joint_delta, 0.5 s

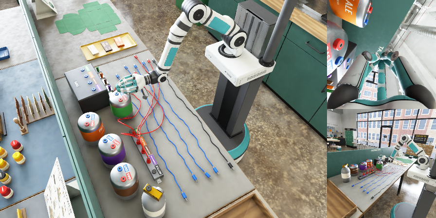R joints 6 45 114 -2 -70 29, 765 -65 270, 100 -7 0, -3 -47 88, 8, tips 0 -12 147, 11 -3 147, 8 11 147, -7 9 147, -12 -4 147. Torso joints 747. Base. Camera 1008 910 1285, -30 -56 -78, -88 47 0

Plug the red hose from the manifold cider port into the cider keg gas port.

R511390597503604412516t500490500i509497500m505507500r494508500l491497500 B500500500
